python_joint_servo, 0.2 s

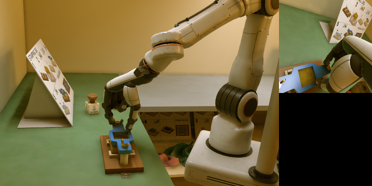R joints -54 -14 130 -60 65 71, 393 269 91, 0 0 -100, 98 -21 0, 28, tips 21 31 176, 22 100 178, 9 62 106, -14 58 94, -30 55 85. Torso joints 416. Base. Camera 39 1063 467, 33 -89 -30, -93 -37 7
arm.servo_j([-0.947, -0.241, 2.271, -1.046, 1.130, 1.240])
arm.gripper.move(0.028)
arm.move_thumb(0.021, 0.031, 0.176)
arm.move_index(0.022, 0.100, 0.178)
arm.move_middle(0.009, 0.062, 0.106)
arm.move_ring(-0.014, 0.058, 0.094)
arm.move_little(-0.030, 0.055, 0.085)
torso.move(0.416)
base.move(0.000, 0.000, 0.000)

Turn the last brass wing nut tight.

arm.servo_j([-0.900, -0.277, 2.303, -1.036, 1.100, 1.213])
arm.gripper.move(0.030)
arm.move_index(0.021, 0.103, 0.178)
arm.move_little(-0.030, 0.056, 0.084)
